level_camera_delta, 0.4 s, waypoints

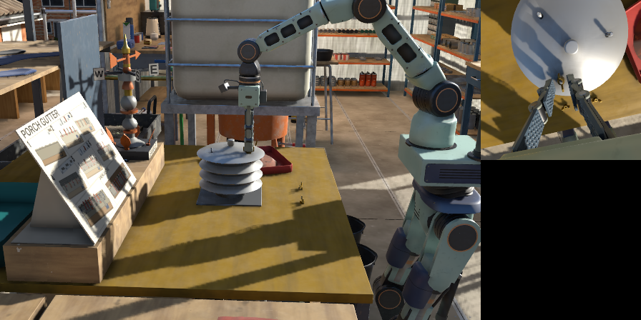R 30 484 1644, 0 100 0, 7 0 100, 26. Base. Camera 1548, 0 31 95, 100 -1 0

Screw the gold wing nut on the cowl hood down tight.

R500500500500500500474
